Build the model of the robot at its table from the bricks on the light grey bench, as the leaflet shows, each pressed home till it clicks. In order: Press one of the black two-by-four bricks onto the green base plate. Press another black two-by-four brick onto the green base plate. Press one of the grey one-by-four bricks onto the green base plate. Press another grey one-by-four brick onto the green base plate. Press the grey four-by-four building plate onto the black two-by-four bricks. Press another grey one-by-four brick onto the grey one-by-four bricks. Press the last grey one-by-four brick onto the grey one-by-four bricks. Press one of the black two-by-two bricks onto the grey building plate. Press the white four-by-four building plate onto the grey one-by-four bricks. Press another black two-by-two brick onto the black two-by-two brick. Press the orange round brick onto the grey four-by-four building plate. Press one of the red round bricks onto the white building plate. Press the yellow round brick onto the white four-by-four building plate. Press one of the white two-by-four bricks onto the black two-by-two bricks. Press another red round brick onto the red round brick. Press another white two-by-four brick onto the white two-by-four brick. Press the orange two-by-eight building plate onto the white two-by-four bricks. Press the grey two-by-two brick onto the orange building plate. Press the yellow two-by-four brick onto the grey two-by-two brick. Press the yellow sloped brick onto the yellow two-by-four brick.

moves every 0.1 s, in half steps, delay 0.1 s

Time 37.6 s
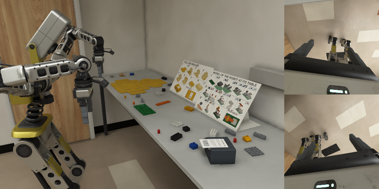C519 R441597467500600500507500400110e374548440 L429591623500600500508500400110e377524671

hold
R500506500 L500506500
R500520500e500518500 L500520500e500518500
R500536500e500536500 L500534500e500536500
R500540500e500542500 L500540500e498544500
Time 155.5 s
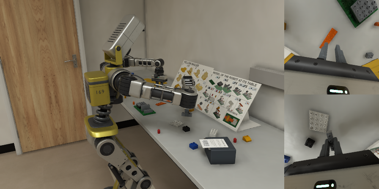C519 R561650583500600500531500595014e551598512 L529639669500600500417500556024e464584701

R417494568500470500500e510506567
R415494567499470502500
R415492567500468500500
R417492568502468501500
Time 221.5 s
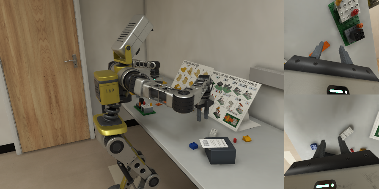C519 R577638537500600500586500550040e539588475 L519641661496599487404500528051e463588710

L519504576519468496500
L519504576518470497500
L517502574517470499500
L517502574519468500500e500490500
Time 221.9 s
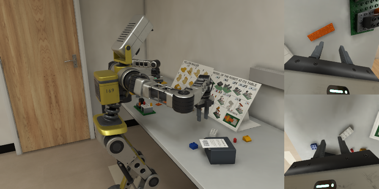C519 R577638537500600500586500550040e539588475 L523641677500600500400500505051e459587711

L516502576519468500500
L517504574519470500500
L514504575518470502500
L514502575518470504500
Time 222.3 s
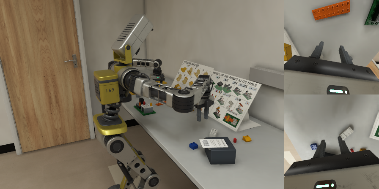C519 R577638537500600500586500550040e539587475 L526642694497599513402500481051e458586711

L515504573518468505500
L514504572518468505500
L513506574517470506500
L513506574516470508500
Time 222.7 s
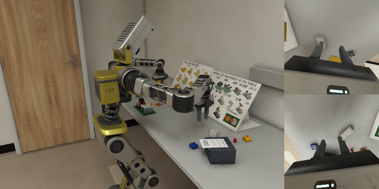C519 R577638537500600500586500550040e539587475 L528643710489596524409500458051e463587710

L512510571516470508500
L511514566516472508500
L507526545510480506500
L503532521507488504500e523506493
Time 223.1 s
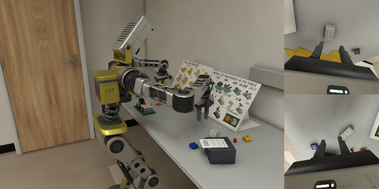C519 R577638537500600500586500550040e539587475 L530646725477592531420500440051e470588708

L502522508
L502506501
hold
hold
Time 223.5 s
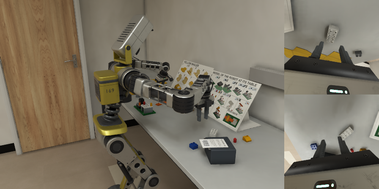C519 R577638537500600500586500550040e539588475 L531649726474591532422500437051e473589708

L507528500500502500500
L512552500500506500500
L509556501
L504542500
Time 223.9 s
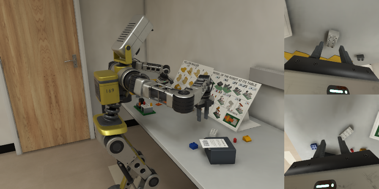C519 R577638537500600500586500550040e539588475 L532656727475591533421500439051e475591707

L500524500
L500508500
hold
L500498500498500499460
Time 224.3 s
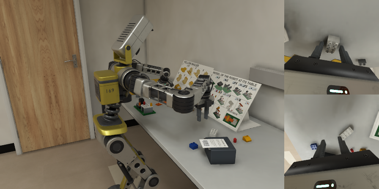C519 R577638537500600500586500550040e539588476 L532661727475591533421500439051e476593706

L500498500500500500460
L500500500500500500460
L500500500500500500490
L500500500500500500490
L500500500500500500490
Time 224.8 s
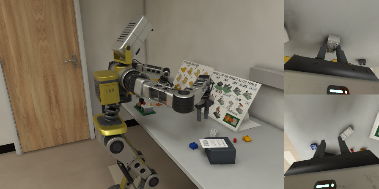C519 R577638537500600500586500550040e539588476 L532661727475591533421500439030e475593706

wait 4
L495478492500494500500
L488456481500486500500
L475454461500476500500
L463466442499468502500
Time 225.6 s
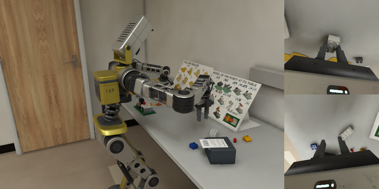C519 R577638537500600500586500550040e539588476 L531656725474591531424501435030e474592707

L460472432499464502500
L458474428500462500500e484488507
L458478428500462500500
L458478428499462502500
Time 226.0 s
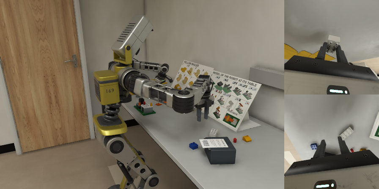C519 R577638537500600500586500550040e539588476 L523649711467591524442501418030e470590708

L459480427497462501500e485486505
L459480427497462501500e485482505
L459480427499462502500
L459482427499462502500
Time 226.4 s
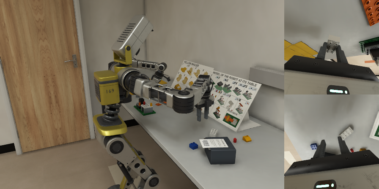C519 R577638537500600500586500550040e539588476 L515644695462592514467501406030e467587709

L459482427497462501500
L459480427497462501500
L459482427499462502500
L460484425499462502500
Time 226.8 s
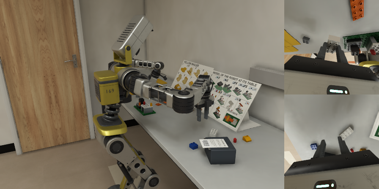C519 R577638537500600500586500550040e539588476 L506640679460591503494501400030e464587710

L460484425497462501500
L460486425497462501500
L460490425497464501500
L464498430499466502500
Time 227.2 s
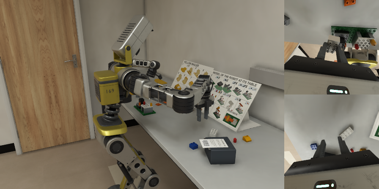C519 R577638537500600500586500550040e539588476 L498637663460591492522501402030e461587710

L477516455499476502500
L491530480498488499500
L499522494498496499500
hold
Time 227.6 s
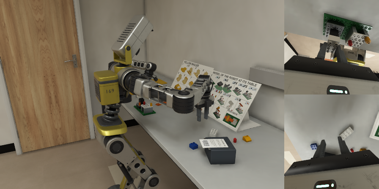C519 R577638537500600500586500550040e539588476 L493639653462591485539500408030e460588710

hold
hold
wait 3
L502506501
L502512501500502500500
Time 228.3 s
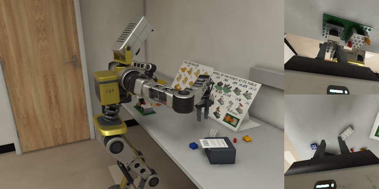C519 R577638537500600500586500550040e539588476 L493640653463591484539500408030e460588710

L500512500
L500510500
L499512502
L499516502
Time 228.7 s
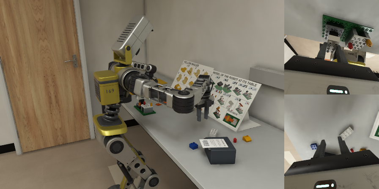C519 R577638537500600500586500550040e539588476 L493642653462591485538500407030e460589710

L499520502e501500498
L497522501
L497522501500500500500
hold
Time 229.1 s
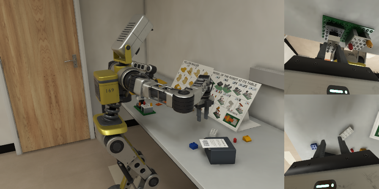C519 R576638537500600500586500550040e539587476 L493643653462591485538501407030e461588710

hold
L499512502
L499504502500500500510
L499502502
hold
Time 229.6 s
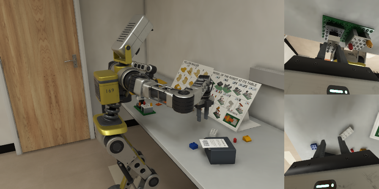C519 R576639537500600500586500550040e539588475 L493643653462591485538501407039e461589710

hold
hold
hold
R525504487497502498495 L501478498
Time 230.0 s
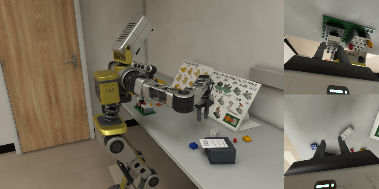C519 R577638537500600500586500550040e539588475 L493643653462591485538501407040e460589710

R551508471493502496500 L502456504
R573512459489504495500 L506448528
R586512453487504494500 L511454554
R596514449488504493500 L516472576
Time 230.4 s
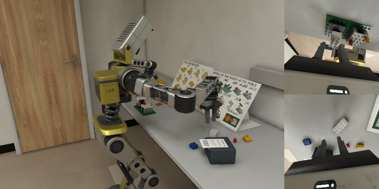C519 R589640531503600494587500549035e541588477 L494634657462591485538501407040e459586711

R598516446486504491500 L520488588
R591522449485504493500 L521502591500500500500
R582524457488504493500 L519514585
R554530470492504495500 L514528568
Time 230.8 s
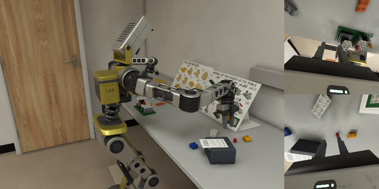C519 R609644520507599485589501546035e548590484 L498632676462591484538500408040e452585711

R526534485493502496500 L510536544
R509524496 L505526522
hold
hold
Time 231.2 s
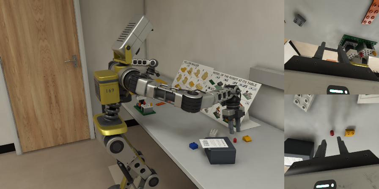C519 R615650518509598481589500545035e550593487 L499638684462591484538500407040e450586711

L500500500
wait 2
R498500499
hold
R498502499
hold
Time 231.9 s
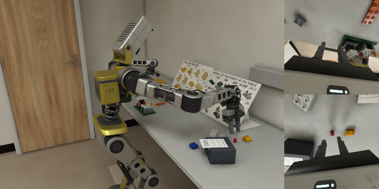C519 R614650518509598481589500545035e550593487 L499638684462591485538500407040e450586711

hold
hold
R504526500
R507552500
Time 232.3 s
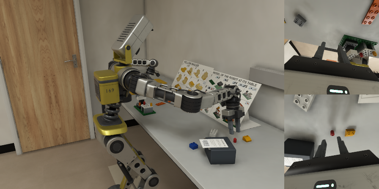C519 R614650518509598481589500545035e550593487 L499638684462591485538500407040e450586711

R506556499
R503542499
R500524500
hold
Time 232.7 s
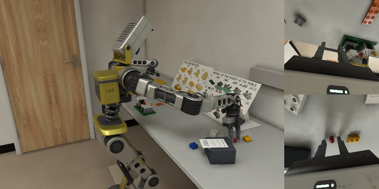C519 R615661518509598481589500545035e551596489 L499638684462591485538500407040e450586711

hold
R500498500500500500465
hold
hold
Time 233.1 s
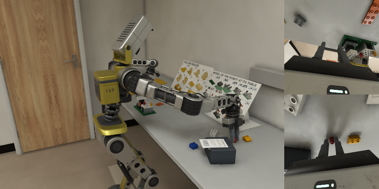C519 R615661518509598481589500545015e551597489 L499638684462591485538500407040e450586711

hold
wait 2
R493480507500504500500e499484494
R484460518500506500500e498480492 Le499494497
R462458542500512500500
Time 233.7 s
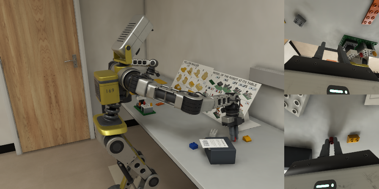C519 R614658519509598481590500543014e551595488 L499638684462591485538500407040e450586711

R440470562500520500500
R428478573500524500500
R426480576502524501500
R425484578501524503500
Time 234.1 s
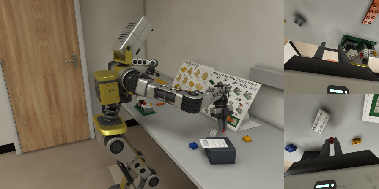C519 R601652532507598480595499530014e550594488 L499638684462591485538500407040e450585711

R424486580501524503500
R426486581499524502500
R424486580500524500500e524504537
R424488580502522501500
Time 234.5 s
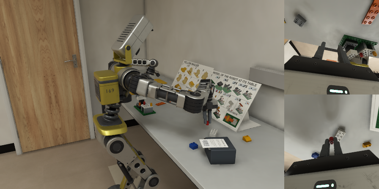C519 R584648549503598479599499512014e554596493 L499638684462591485538500407040e450585711

R426488581502522501500e528500549
R426488581501524503500e533480556
R424486580499524502500e533474563
R425486578500524500500e531474571
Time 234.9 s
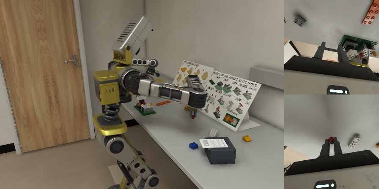C519 R568645565499598479600500495014e560594503 L499638684462591485538500407040e450585711

R425488578502524501500e527476574
R427486579502524501500e523472583
R426486581500524500500e519476585
R426486581502524501500
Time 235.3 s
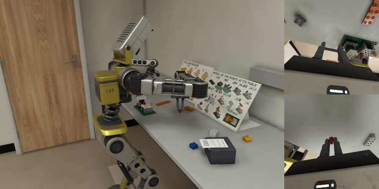C519 R551642582496598479598499478014e565589520 L499638684462591485538500407040e450585711

R425486578502524501500
R425488578501524503500
R426488581500524500500
R426486581500524500500
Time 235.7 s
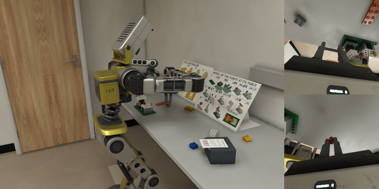C519 R534640599492598480592500461014e566588540 L499638684462591485538500407040e450585711

R427486579502524501500
R425488578502524501500
R424488580502524501500
R426490581500522500500
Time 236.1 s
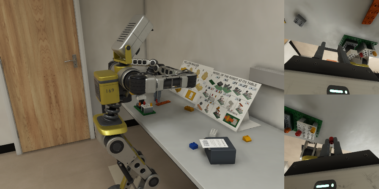C519 R517637616489598482583500445014e561587561 L499638684462591485538500407040e450585711

R427492579500522500500e453492582
R431498572503522499500e453492572 Le502500501
R439508563503520499500e454500561
R464522539502512501500e469512537
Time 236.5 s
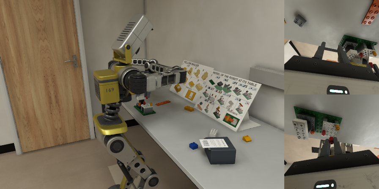C519 R501636632486598484573499432014e551586579 L499638684462591485538500407040e450584711

R487530518e488512511 Le499502502
R499524502502502501500
hold
R502500501
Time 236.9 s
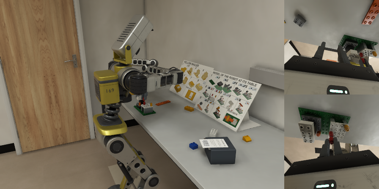C519 R498640635485598486570500429014e547588584 L499638684462591485538500407040e450586711

hold
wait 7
R502506501
R502512501
R502514501
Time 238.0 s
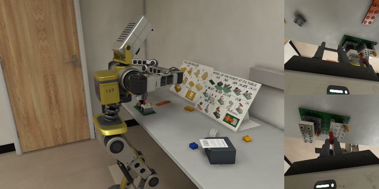C519 R498641636485598486570500429014e547588584 L499638684462591485538500407040e450585711

R500512500
R500512500
R500516500
R501518498
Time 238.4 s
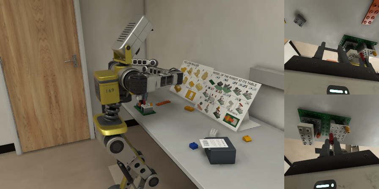C519 R498643636485598486570500429014e547589584 L499638684462591485538500407040e450585711

R499522497
hold
hold
R498512499
R498504499
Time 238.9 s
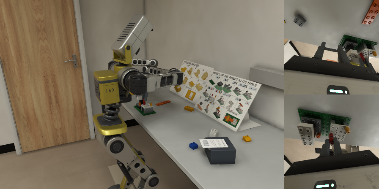C519 R498643636485598486570501429014e547590584 L499638684462591485538500407040e450585711

R498498499
R498494499
R500494500
hold
